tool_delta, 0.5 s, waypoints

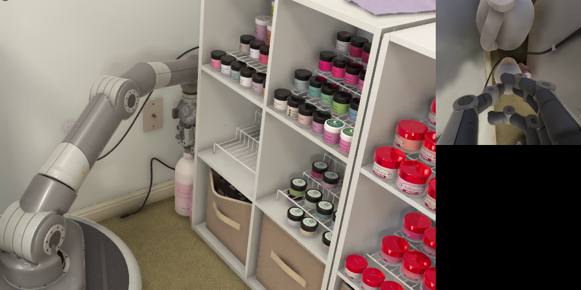R -39 980 1634, 1 100 0, 53 0 -85, 15, tips 0 -19 176, 30 -6 165, 0 19 178, -30 -23 136. Camera 1247, 3 51 86, 100 -6 0

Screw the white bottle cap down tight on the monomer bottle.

R497499508500499610505t500502500i500501501m500508500r500500501
